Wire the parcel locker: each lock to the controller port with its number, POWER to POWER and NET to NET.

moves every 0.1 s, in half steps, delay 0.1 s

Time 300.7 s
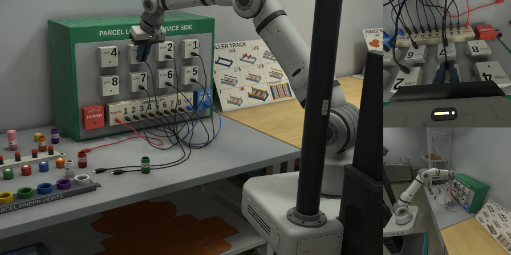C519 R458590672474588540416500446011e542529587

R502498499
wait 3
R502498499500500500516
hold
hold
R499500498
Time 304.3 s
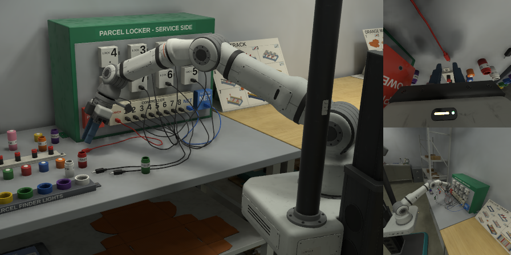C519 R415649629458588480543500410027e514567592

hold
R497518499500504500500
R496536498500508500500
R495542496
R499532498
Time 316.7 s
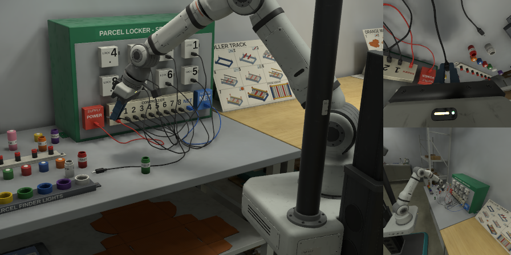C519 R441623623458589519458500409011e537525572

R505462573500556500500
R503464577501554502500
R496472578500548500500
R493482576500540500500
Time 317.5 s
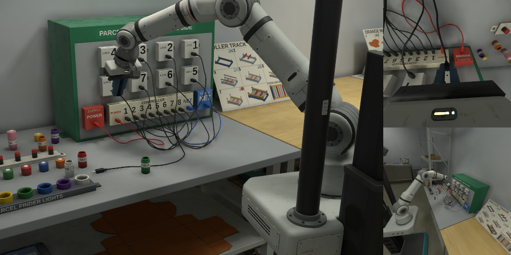C519 R438615650475589539416500445011e530536580

R499500503
hold
hold
hold
R495500507
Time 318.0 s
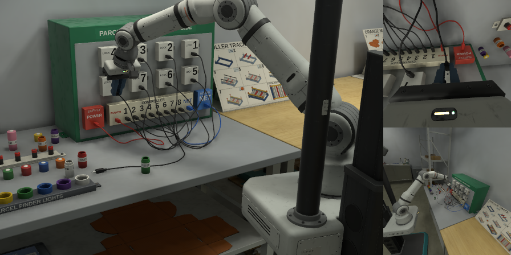C519 R438615651474588539416500446011e530536581

R493500516
R492500518
R492498514
R492498509
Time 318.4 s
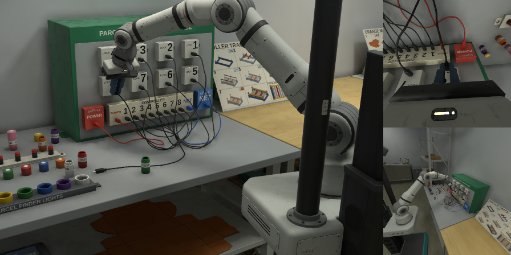C519 R437615654474589539416500446011e528539583

R493500508
R495500507
hold
hold
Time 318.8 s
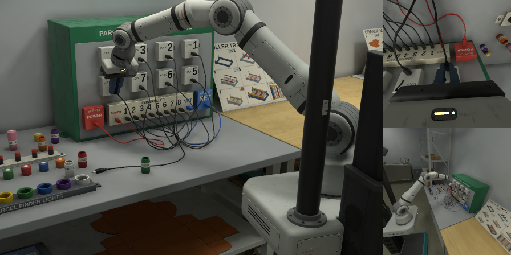C519 R436615656475589539416500446011e527540584

R493498508
R489498513
R488498516
R487498517
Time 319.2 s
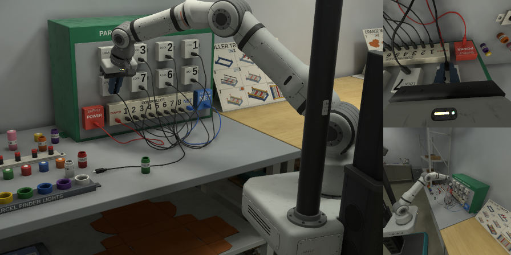C519 R435615657475589538416500446011e526542585

R488498516
hold
hold
R490500515
R488500516
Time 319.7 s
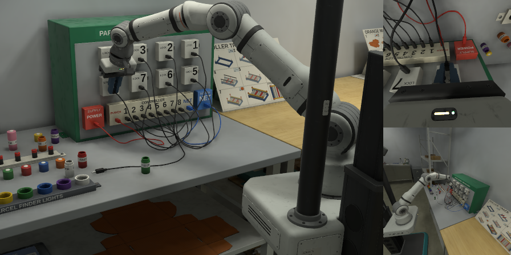C519 R435615657476589538416500446011e525543585

R493500508
R499500498
R501500497
hold
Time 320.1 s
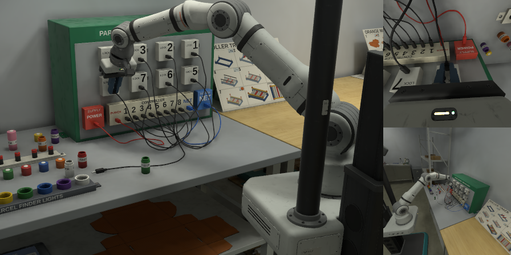C519 R435615657475589539416500446011e526542585

R501498497
hold
R501498497500500500510
hold
hold
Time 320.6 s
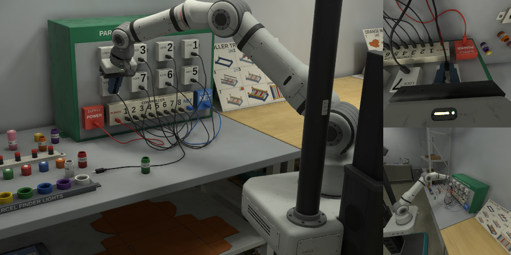C519 R435615657475588539416500446015e526542585

hold
R501496497
R506482487
R516468472500498500500
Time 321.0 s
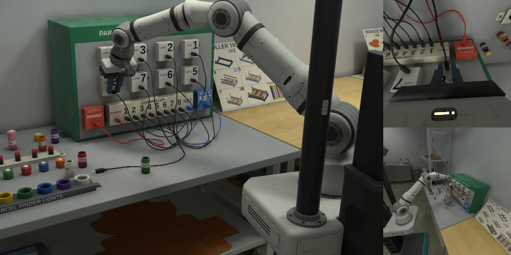C519 R435614656475588539416500446021e527540584

R526464446500492500500
R531474422499482498500
R526494409499468498500
R514516409500456500500
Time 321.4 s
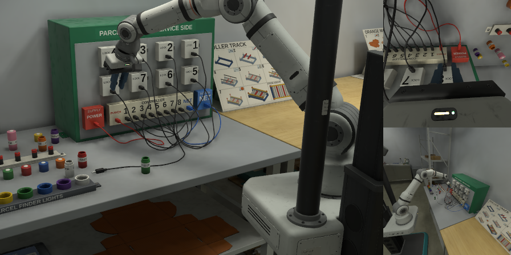C519 R441608642470589535424500435021e535528575

R504532415500450500500
R498536420500448500500
R493538428499448498500
R490540430497446499500
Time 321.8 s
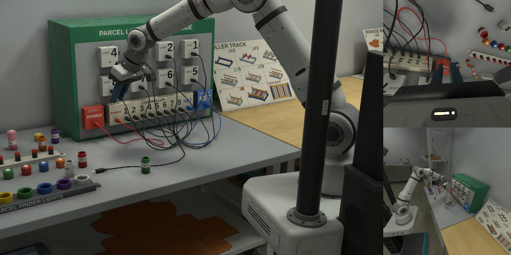C519 R441615625459588523452500412021e539523571

R489542433498446501500
R488540435500446500500
R486540436500444500500
R486542436500444500500
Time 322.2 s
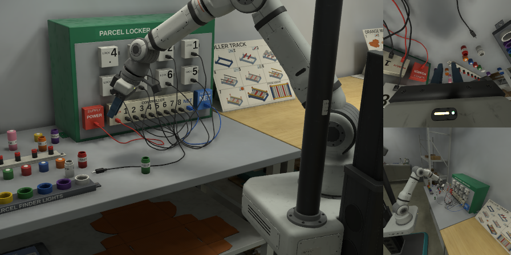C519 R439624611454589505489500401021e538525571

R485544437500444500500
R486546436500444500500
R486552439500446500500
R486556443500448500500
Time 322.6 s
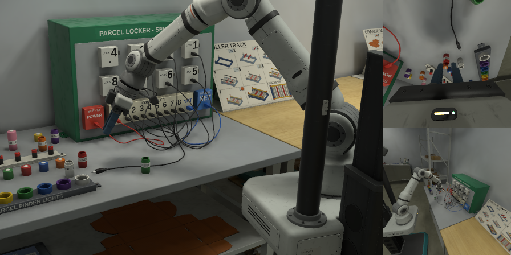C519 R436634598455589487528500404021e532529571

R488560451500456500500
R490560462500466500500
R495552475500478500500
R498538489
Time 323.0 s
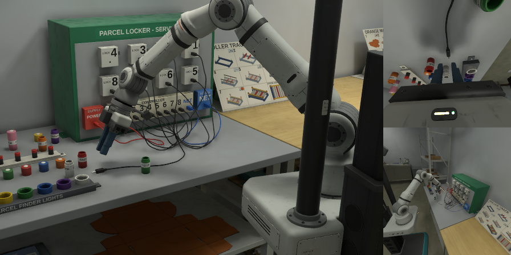C519 R434646590460589476552500414021e525536573

R501522497498498501500
hold
R500500500500500500500
R500498500
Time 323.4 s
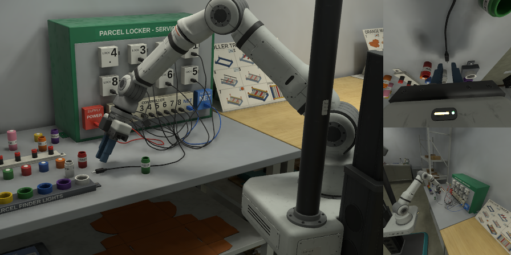C519 R434649589460588475552499415021e524538573

hold
R500502500
R497518499500502500500
R496534498500504500500
R496538498500504500500
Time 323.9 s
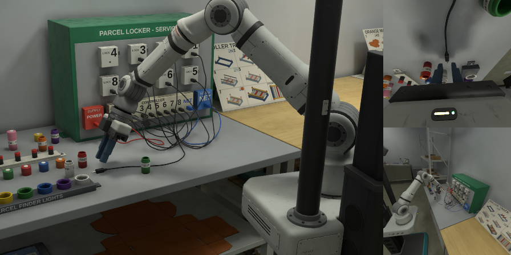C519 R434651589460588475552499414021e522540574

R499532498
R502522499
R502514499
R500506500
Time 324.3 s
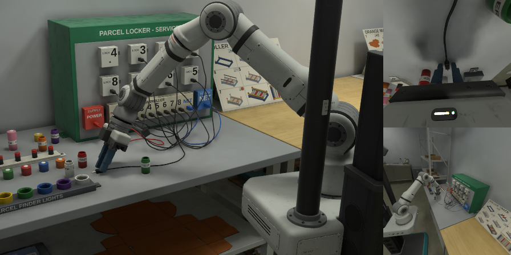C519 R434657589460588476551499414021e520542574

hold
hold
R500500500500500500479
hold
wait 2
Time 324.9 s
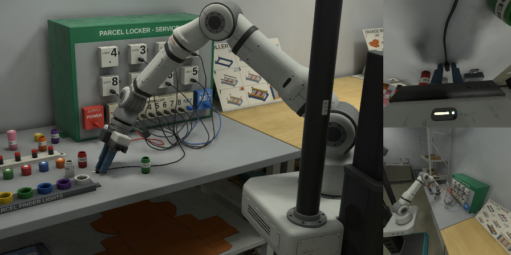C519 R434658589460588476551499414016e520542574

hold
hold
R501488502
R503468505500502500500
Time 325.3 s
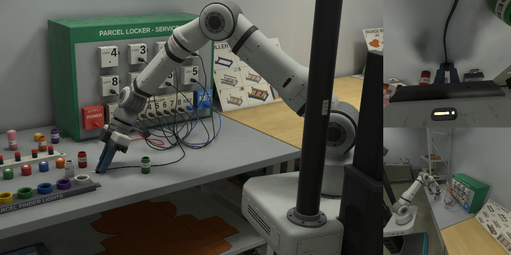C519 R434657589460588476551499414011e520542574

R509440511500510500500
R514418520500518500500
R516402528500526500500
R516396537500534500500
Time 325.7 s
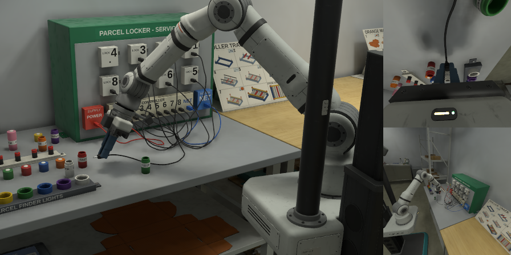C519 R436642593457588481540500408011e528533572

R518396543500542500500
R518398547500546500500
R516404553500550500500
R516410556500552500500
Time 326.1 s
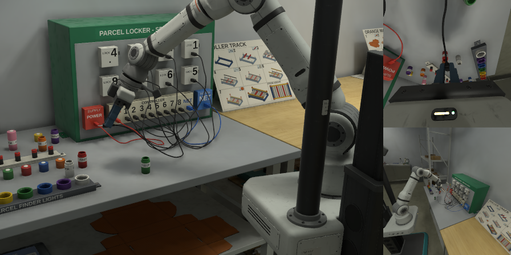C519 R439620603453588495509499400011e540522568

R514418557500552500500
R513422559499552498500
R513428562500554500500
R512434565500556500500
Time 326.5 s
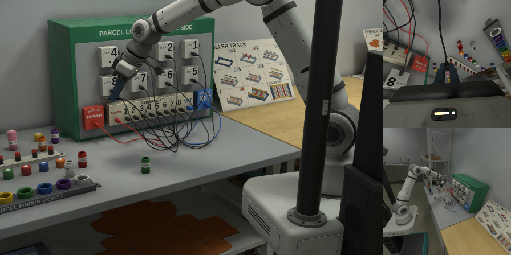C519 R442604615455589513471499404011e546518567

R509440568502556499500
R508446574502556499500
R502456580500556500500
R499460586500554500500
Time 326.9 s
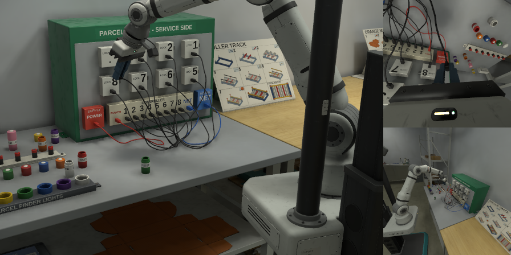C519 R443592631464589530436500423011e544520569

R492472586500548500500
R483486583501538502500
R481498571501526502500
R481504550500514500500
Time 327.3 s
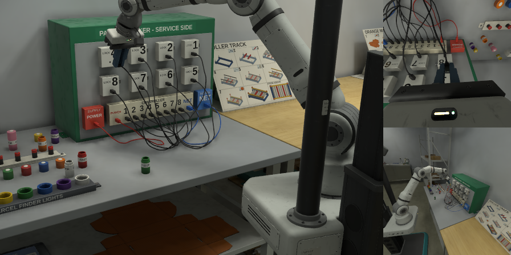C519 R440589648474589538417500444011e535529576

R486504529
hold
R499500503
hold
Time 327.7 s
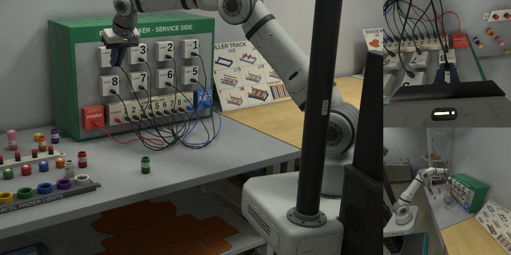C519 R438590651475589539416500446011e533532579

hold
hold
hold
hold
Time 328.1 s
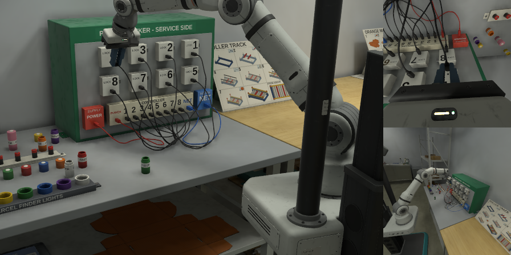C519 R438590651475589539416500446011e532532579

R495500507
R490500515501502502500
R489502518
R492500514
R494498510
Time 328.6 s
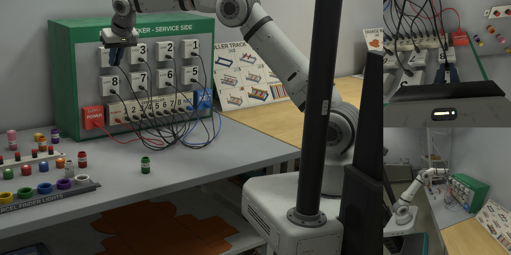C519 R437590654475588539416500446011e530535581

R494498510
R495500507
hold
hold
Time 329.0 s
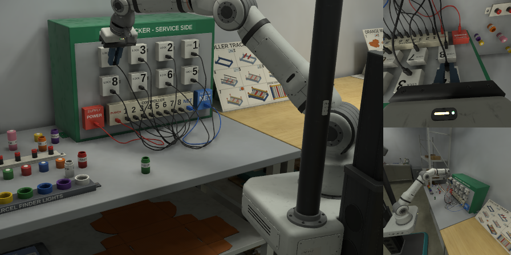C519 R436590655475589539416500446011e529537582

R493500508
R488500516
R486500520
R486500520
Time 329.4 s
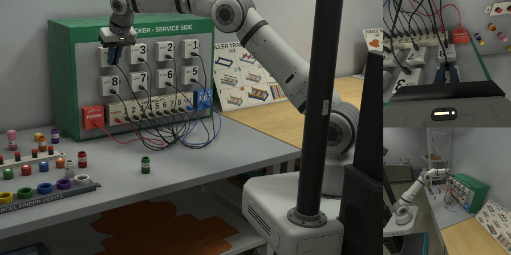C519 R435590656476589538415500447011e528539584

R486500520
hold
hold
R489500518
R488500519
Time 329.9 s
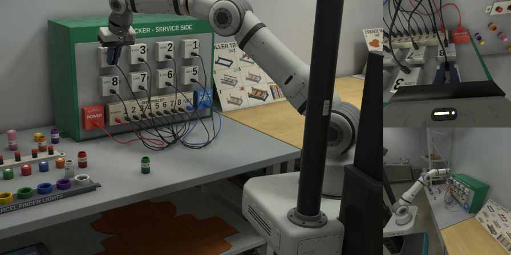C519 R435590657476589538415500447011e527541584

R493500508
R499500498
R501500497
hold
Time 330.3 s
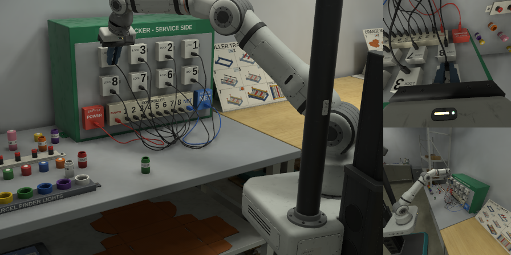C519 R435590657475589539416500446011e528539583

hold
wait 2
R502500496500500500533
hold
R501498497
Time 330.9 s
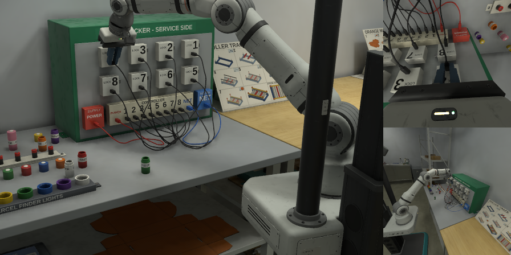C519 R435590657474588539416500446017e529538583

hold
hold
hold
R505492493
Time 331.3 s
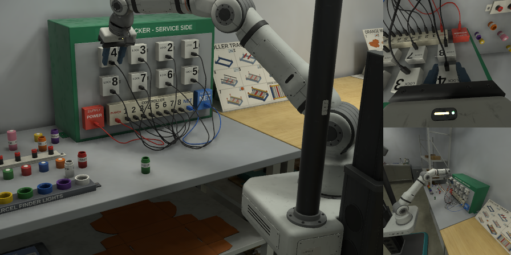C519 R435590657475588539416500446044e528538583

R513476479
R526460457
R539454436499500498500
R551458420495500496500
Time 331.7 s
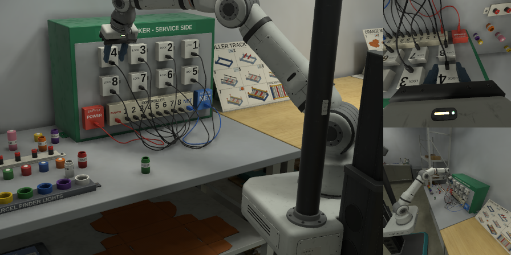C519 R438584651474588539416500446044e535530577

R555462411493500495500
R557464407490500494500
R559466406490500494500
R555472411490500494500
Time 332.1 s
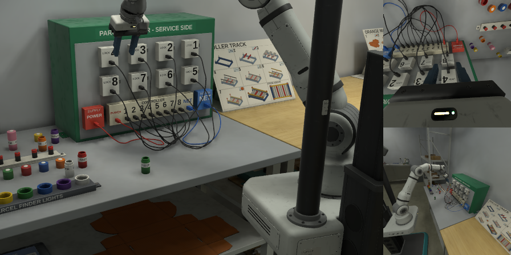C519 R450576633477591535416500446044e547517566

R547476422492500493500
R537482440493500495500
R526486457494500497500
R516490475496500498500
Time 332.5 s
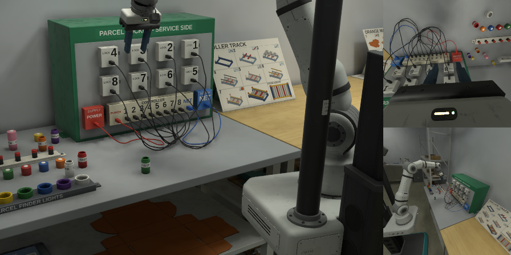C519 R460572618480593530416500446044e556512559

R506496490
R502500499499500498500
R501500502
hold
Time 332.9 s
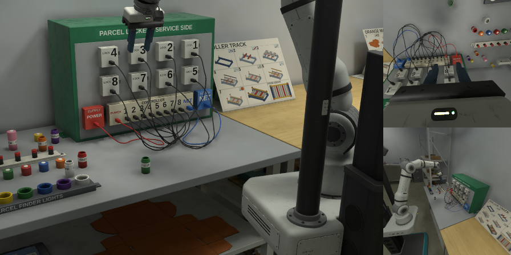C519 R461571616482594529416500446044e557511559

hold
hold
hold
hold
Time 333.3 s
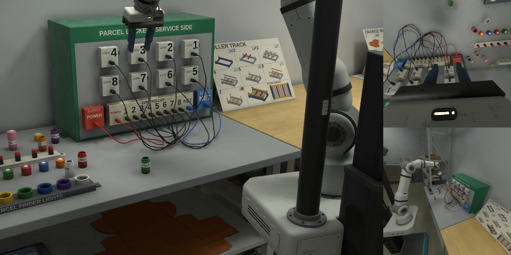C519 R461571616482594529416500446044e557511559

hold
hold
hold
hold
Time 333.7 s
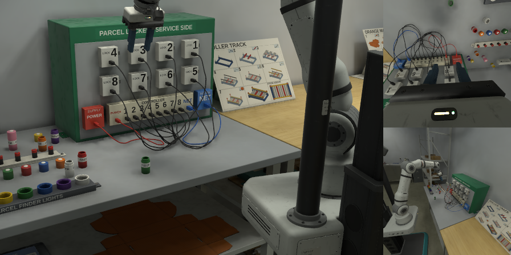C519 R461571616482594529416500446044e557511559

done
